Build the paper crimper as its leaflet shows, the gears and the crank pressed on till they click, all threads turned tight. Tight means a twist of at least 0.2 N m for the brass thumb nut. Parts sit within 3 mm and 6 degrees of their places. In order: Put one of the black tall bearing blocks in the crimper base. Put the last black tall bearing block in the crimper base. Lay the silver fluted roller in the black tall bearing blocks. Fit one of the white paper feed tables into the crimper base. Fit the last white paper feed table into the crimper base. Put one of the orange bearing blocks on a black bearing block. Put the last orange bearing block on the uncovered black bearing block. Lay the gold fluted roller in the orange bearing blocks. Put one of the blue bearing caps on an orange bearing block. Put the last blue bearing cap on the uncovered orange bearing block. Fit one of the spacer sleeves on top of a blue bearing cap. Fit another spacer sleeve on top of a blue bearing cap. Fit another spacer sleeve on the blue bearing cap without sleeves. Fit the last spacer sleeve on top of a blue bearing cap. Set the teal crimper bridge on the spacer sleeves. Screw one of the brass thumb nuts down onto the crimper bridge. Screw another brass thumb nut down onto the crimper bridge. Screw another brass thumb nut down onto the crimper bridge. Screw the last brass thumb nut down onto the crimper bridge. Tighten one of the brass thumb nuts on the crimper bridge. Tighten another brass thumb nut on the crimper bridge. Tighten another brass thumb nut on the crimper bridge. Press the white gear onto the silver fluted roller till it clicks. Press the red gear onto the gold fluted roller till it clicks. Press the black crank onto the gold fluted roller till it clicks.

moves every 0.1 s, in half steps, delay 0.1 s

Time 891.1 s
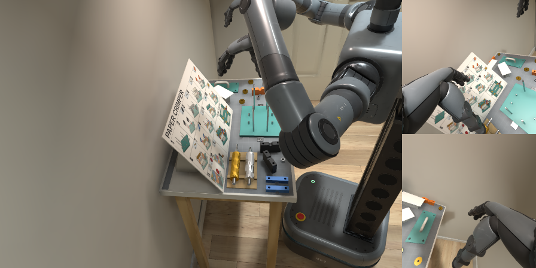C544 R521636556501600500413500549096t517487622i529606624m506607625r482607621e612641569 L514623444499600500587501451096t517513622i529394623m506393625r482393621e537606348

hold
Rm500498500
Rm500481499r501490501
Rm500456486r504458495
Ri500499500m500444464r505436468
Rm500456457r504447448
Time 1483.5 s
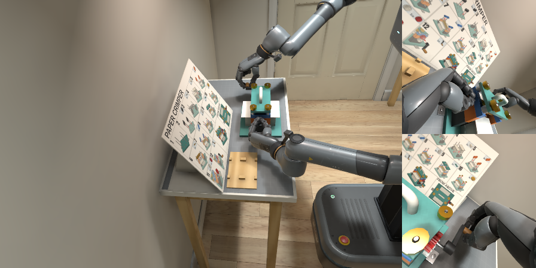C544 R523679504494600495400495507010t515535623i525562623m506561624r486543556e627614550 L527681445514501599598483486000t515459623i524448625m506450624r487459561e622654357

hold
R503498508
R504498516
R504498514
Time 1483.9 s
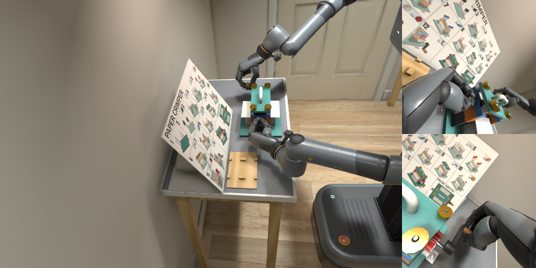C544 R523679505494600495400494507010t516535623i525563623m506561624r486543556e628614550 L527681445514501599598483486000t515459623i524448625m506450624r487459561e622654357

hold
R500500502
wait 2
R500500500498500498500
R500500500496500496500
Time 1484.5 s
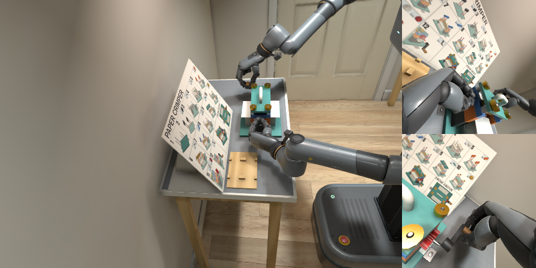C544 R523679506494600495400494507010t517535623i525563624m506560624r486543556e628613550 L527681445514501599598483486000t515459623i524448625m506450624r487459561e622654357

R500500498
R499500494
R499500490
R499500488
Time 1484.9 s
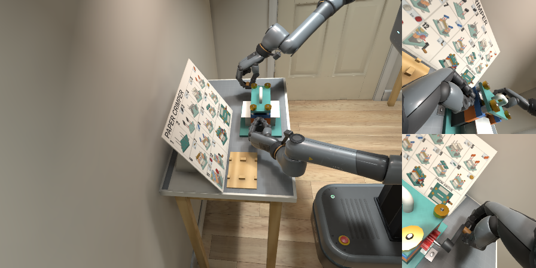C544 R523679506496600493400496507010t517535623i525563623m506561624r486543556e628613550 L527681445514501599598483486000t515459623i524448625m506450624r487459561e622654357

hold
hold
hold
R500498496
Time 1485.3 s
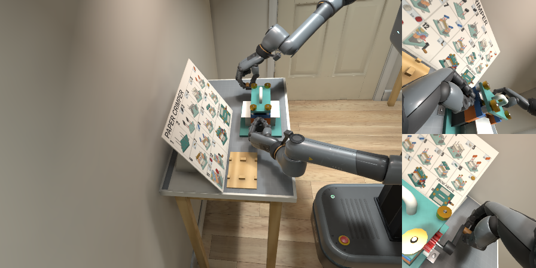C544 R523679504496600493400496507010t516535623i525562623m506561624r486543556e627613550 L527681445514501599598483486000t515459623i524448625m506450624r487459561e622654357

R499498494
Rt506521492
R502500496
hold
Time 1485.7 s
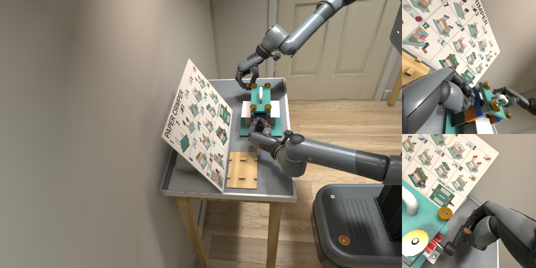C544 R523679504496600493400496507010t516535623i525562623m506562624r486543556e627614550 L527681445514501599598483486000t515459623i524448625m506450624r487459561e622654357

hold
R503498510
R504498520
R502498516
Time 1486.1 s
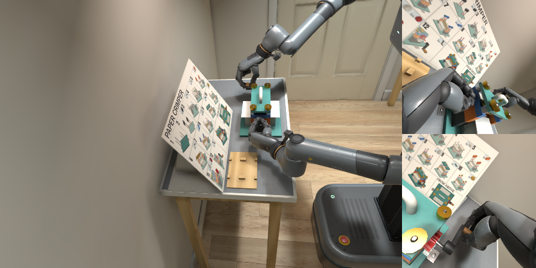C544 R523679506496600493400496506010t517534623i525563623m506560624r486543556e628613550 L527681445514501599598483486000t515459623i524448625m506450624r487459561e622654357

hold
R500500502
L500500500
hold
R504500502502494498500
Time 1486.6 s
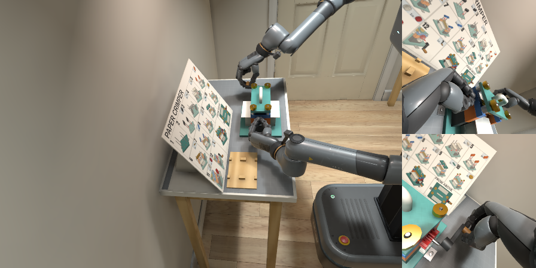C544 R524679507496600493400496507010t518534623i525563624m506560624r486543556e628612551 L527681445514501599598483486000t515459623i524448625m506450624r487459561e622654357

R506502501503488494500
R506502501503488494500t502521492m500488495
R504500502504490496500
hold
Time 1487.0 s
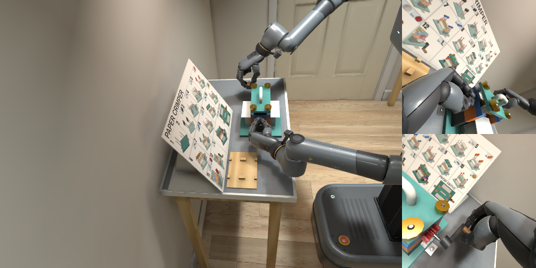C544 R525679507499600494400499500010t519534623i525563624m506559623r486543556e627610551 L527681445514501599598483486000t515459623i524448625m506450624r487459561e622654357

hold
R502500500
Rt500521491i500492497
R500500500500498500500
R500500498502492500500
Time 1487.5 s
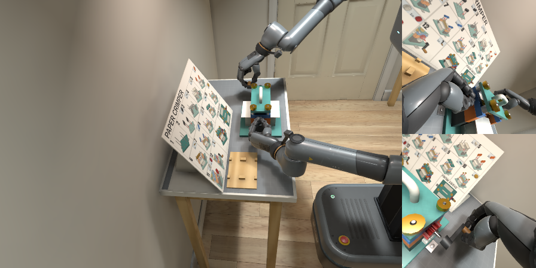C544 R525679507500600495400500498010t519534623i525563624m506559624r486543556e627609552 L527681445514501599598483486000t515459623i524448625m506450624r487459561e622654357

R497500494504488498500
R497500490502490498500
R499500488
R499498488
